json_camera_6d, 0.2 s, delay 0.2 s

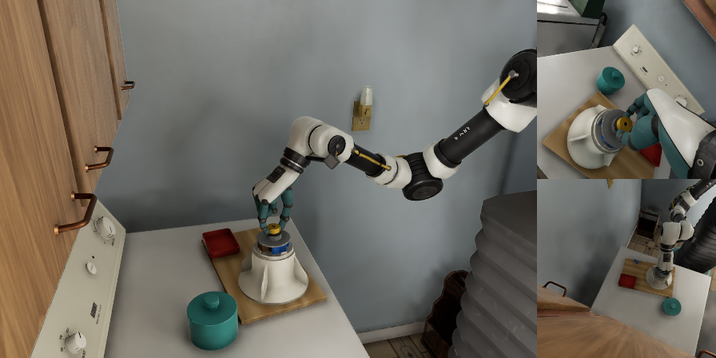R 13 108 916, 1 91 41, -85 22 -48, 12, tips 15 28 124, 15 67 125, 7 44 63, -10 41 57, -22 41 51. Base. Camera 634, 0 -91 -40
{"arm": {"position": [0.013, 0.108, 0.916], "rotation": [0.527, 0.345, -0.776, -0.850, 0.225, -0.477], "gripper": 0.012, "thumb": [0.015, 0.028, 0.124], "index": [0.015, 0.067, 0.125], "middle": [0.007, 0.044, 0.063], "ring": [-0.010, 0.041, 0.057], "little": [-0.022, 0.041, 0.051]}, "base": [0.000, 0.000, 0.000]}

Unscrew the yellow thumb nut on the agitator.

{"arm": {"position": [0.013, 0.107, 0.917], "rotation": [0.989, 0.055, -0.141, -0.151, 0.404, -0.902], "gripper": 0.000, "thumb": [0.016, 0.041, 0.121], "index": [0.017, 0.053, 0.122], "middle": [0.007, 0.045, 0.063], "ring": [-0.011, 0.042, 0.056], "little": [-0.021, 0.041, 0.051]}, "base": [0.000, 0.000, 0.000]}
